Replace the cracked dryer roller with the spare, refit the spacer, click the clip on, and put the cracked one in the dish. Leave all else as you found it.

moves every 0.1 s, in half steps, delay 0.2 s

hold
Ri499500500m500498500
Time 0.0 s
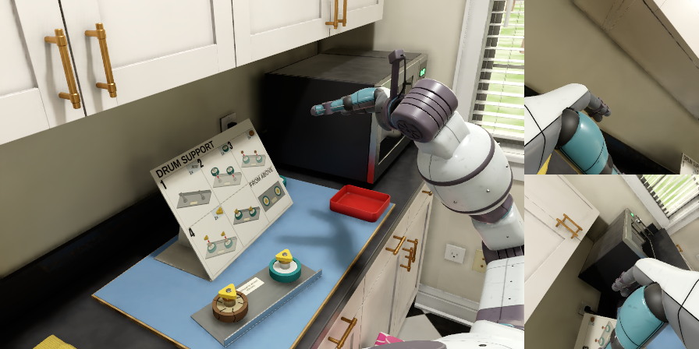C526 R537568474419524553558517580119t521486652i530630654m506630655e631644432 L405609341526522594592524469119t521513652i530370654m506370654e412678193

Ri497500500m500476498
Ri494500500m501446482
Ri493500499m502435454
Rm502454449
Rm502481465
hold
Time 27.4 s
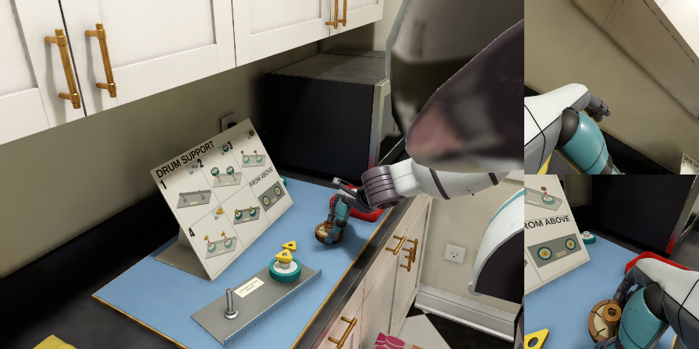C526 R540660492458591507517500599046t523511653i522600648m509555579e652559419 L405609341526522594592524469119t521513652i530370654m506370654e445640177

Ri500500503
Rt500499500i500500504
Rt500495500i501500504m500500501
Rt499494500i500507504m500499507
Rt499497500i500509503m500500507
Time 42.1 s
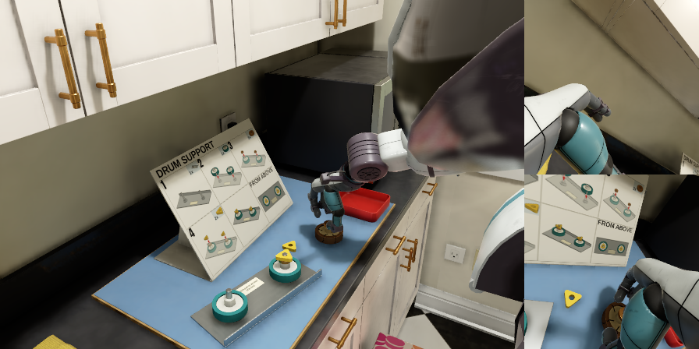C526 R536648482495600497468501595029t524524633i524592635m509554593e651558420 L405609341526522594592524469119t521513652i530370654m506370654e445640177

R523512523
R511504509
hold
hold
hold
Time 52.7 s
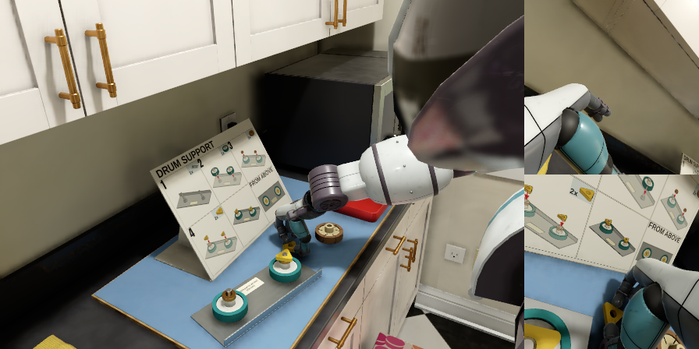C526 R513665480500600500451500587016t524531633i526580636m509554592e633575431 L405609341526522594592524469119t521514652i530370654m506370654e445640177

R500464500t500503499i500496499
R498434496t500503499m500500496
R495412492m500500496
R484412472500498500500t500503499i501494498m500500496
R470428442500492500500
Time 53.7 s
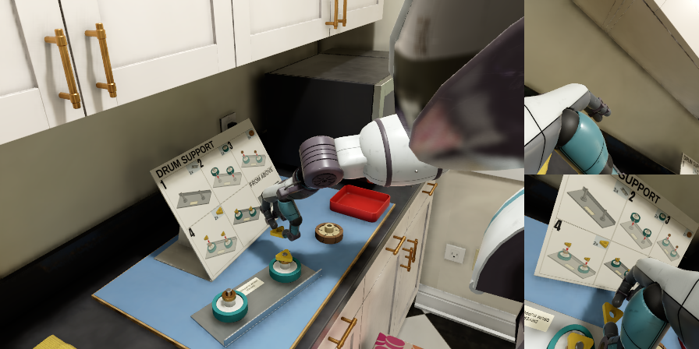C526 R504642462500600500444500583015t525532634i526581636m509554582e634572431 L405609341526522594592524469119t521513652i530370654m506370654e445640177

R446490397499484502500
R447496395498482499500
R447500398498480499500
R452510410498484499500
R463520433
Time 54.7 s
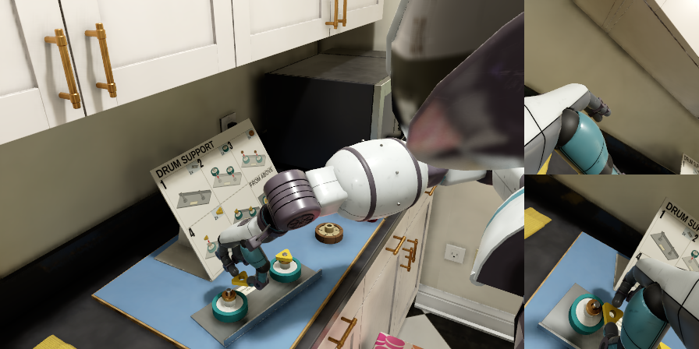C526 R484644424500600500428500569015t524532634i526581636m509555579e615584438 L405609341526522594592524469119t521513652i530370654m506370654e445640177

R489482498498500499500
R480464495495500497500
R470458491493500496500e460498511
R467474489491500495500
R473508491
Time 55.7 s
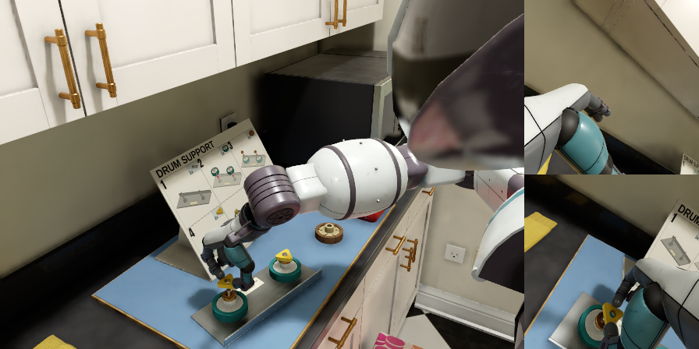C526 R476645421502600494428506569015t524532634i526581636m509555579e606587440 L405609341526522594592524469119t521513652i530370654m506370654e445640177

R500514500
R500516500
hold
R500504500
R500500500
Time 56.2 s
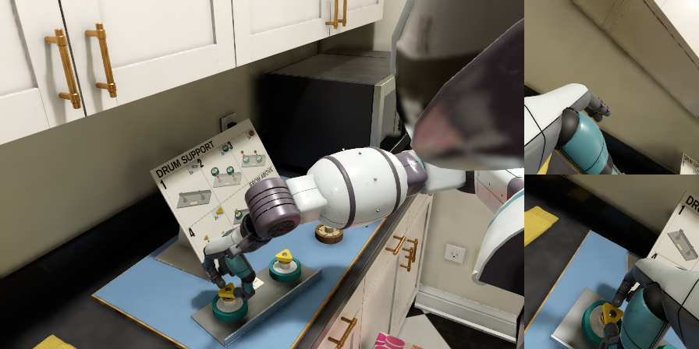C526 R477650421502600495428505569015t524532634i526581635m509555579e606590439 L405609341526522594592524469119t521513652i530370654m506370654e445640177

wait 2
R500504500t501509495i502490496m500500501
R500510500t501515493i503485493
R500514500t501517492i503483492
R500516500m500501499
R500518500
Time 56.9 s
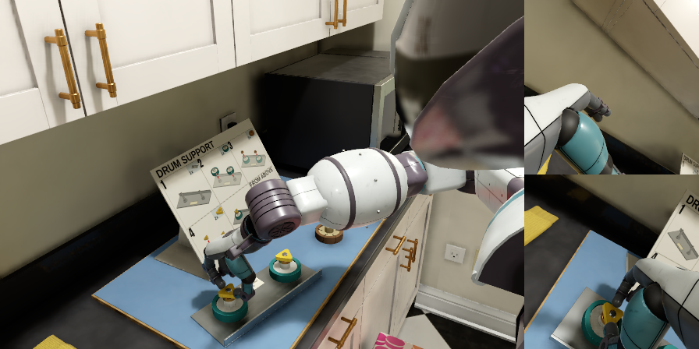C526 R477650421502600495428505569015t524532634i526581635m509555580e606590439 L405608341526522594592524469119t521513652i530370654m506370654e445640177

R500520500
R498520499
R497522501
R497524501
R497526501
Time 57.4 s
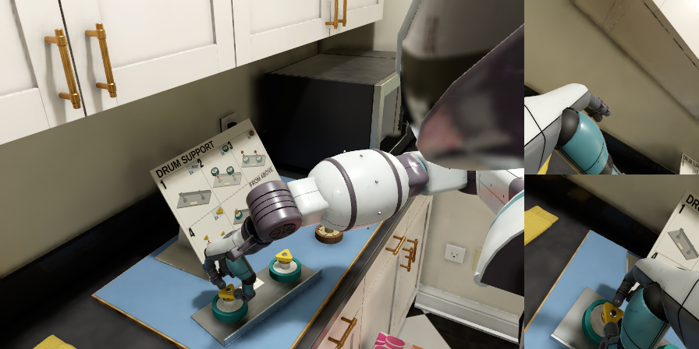C526 R477650421502600495428505569016t524532634i526581635m509556579e606590439 L406609341526522594592524469119t521513652i530370654m506370654e445640177

R497520501
R497514501
R497506501
R497500501
R497496501
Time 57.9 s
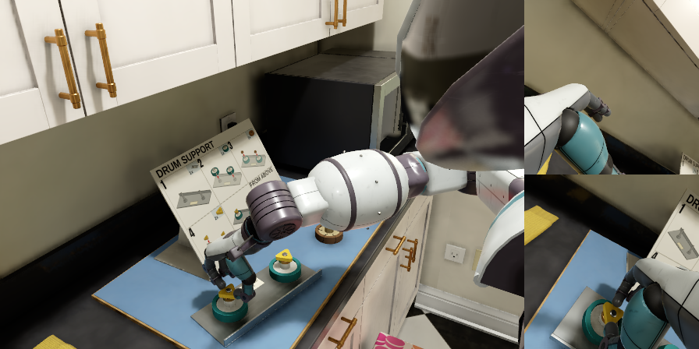C526 R477650421502600495428505569016t524532634i526581635m509556579e606590439 L406609341526522594592524469119t521513652i530370654m506370654e445640177

R497494501
R498494499
R498494499
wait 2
R500496500t501509496i502491496
R500498500t500500499i500500499
R500500500t500499500i500501500
hold
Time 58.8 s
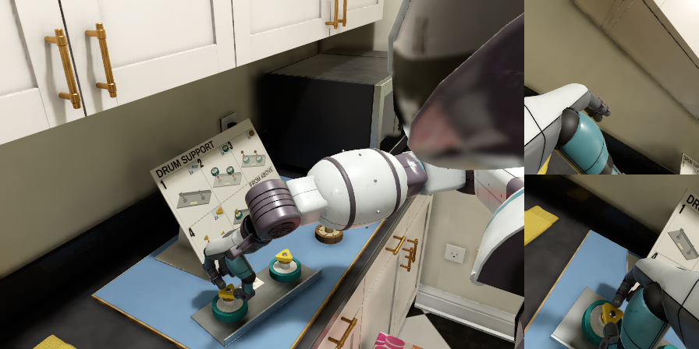C526 R477650421502600495428505569016t524532635i526580636m509556579e606590439 L405608341526522594592524469119t521513652i530370654m506370654e445640177

Rt500499500i500502500
R500502500t500497500i499505500m500499503
Rt500495499i499507499m500499507
Rt500494499i499508499m500500507
Rt500497499m500500508
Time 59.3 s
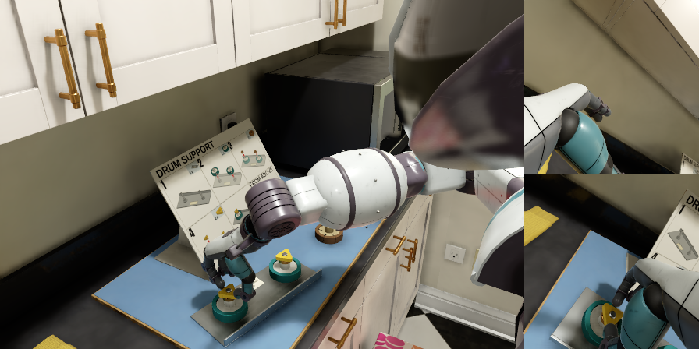C526 R476650421502600495428505569020t524529634i525584636m509555581e606590439 L405609341526522594592524469119t521513652i530370654m506370654e445640177

Rm500500507
R500494500t500501500i500500501m500499505
R500470500i500499500m500499503e502484504
R502442501e501474505
R504418505
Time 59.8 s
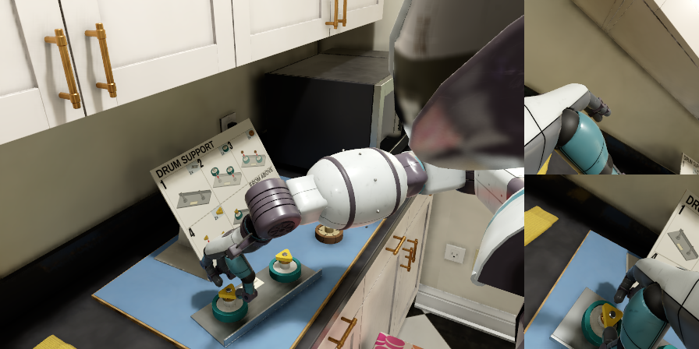C526 R476649421502600495428505569027t524526633i525591635m509555592e606590439 L405609341526522594592524469119t521513652i530370654m506370654e445640177

R513416513500502500500
R531434533498506503500
R550464549499514506500
R561490558495524511500
R564504560495532516500
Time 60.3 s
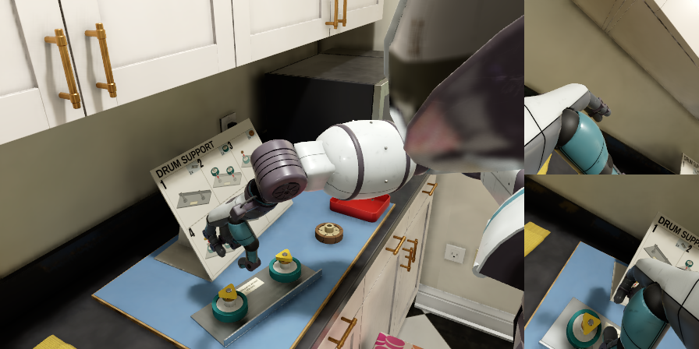C526 R480632425500600494429504571026t524526633i525590635m509554593e610583439 L405609341526522594592524469119t521513652i530370654m506370654e445640177

R571514569496534518500
R578522576497536517500
R586524582497536517500
R588526582496536518500
R588524582496534518500
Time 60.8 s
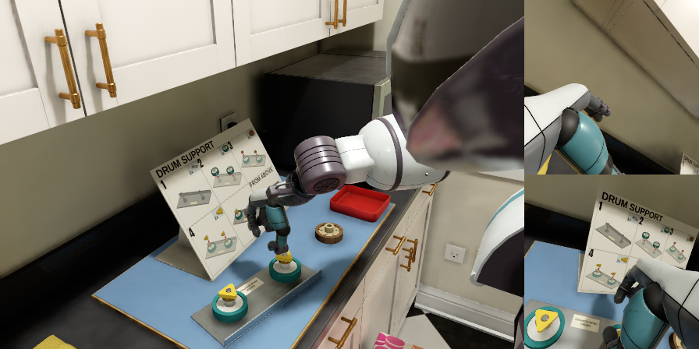C526 R498634442485599493451499587026t524526633i525590635m509554593e632572432 L405609341526522594592524469119t521513652i530370654m506370654e445640177

R587524581497534517500e565454455
R586524582497534517500
R584526581497536517500
R584524581497536517500
R580526577497536517500
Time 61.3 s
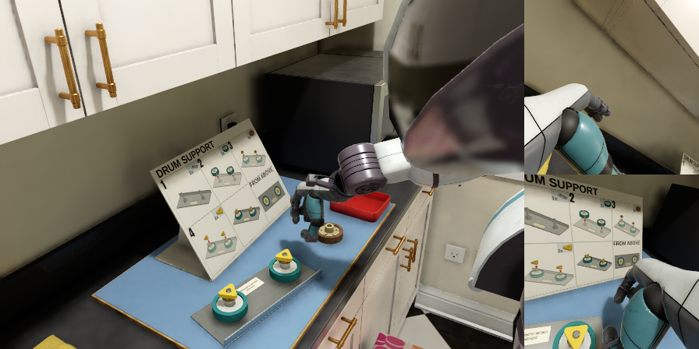C526 R519639463469595497480496598026t524526633i525590635m509554593e650559421 L405609341526522594592524469119t521513652i530370654m506370654e445641177

R571522564496536518500
R559520552497534517500
R553520551499528513500
R550526549499520509500
R544532543500512504500
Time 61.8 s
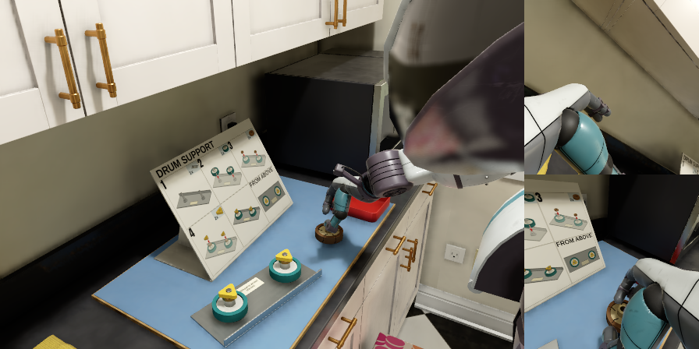C526 R536645480455589505510499600026t524526633i525590635m509554593e658553414 L405609341526522594592524469119t521513652i530370654m506370654e445641177

R534532532
R517522518
hold
R500500500
hold
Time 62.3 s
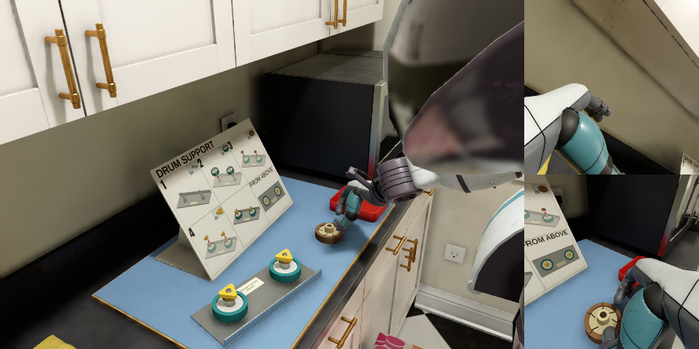C526 R545651488452588508517500599026t524526633i525590635m509554593e658552413 L405609341526522594592524469119t521513652i530370654m506370654e445641177

R500500500t500501500
R489506510t500505500i500496501
R475512522
R470526526t500504500i500495500
R474536519t500503500i501494500
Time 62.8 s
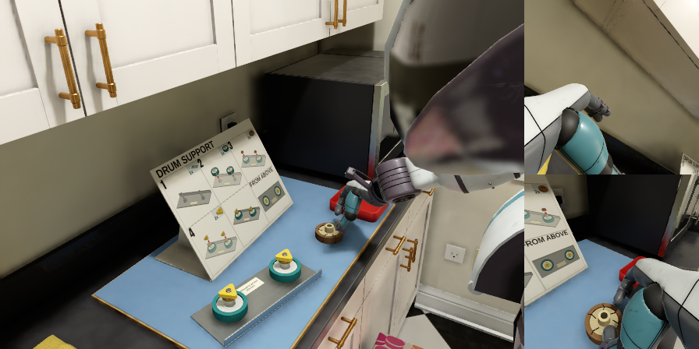C526 R544651489452588508517500599022t524529633i525588635m509554593e658553413 L406608341526522594592524469119t521513652i530370654m506370654e445641177

R488538509i501495500
R496528502t500502500i501495500
R503514499t500502500i501495500
R501506498t500503500i500495500
Rt500504500i500495500
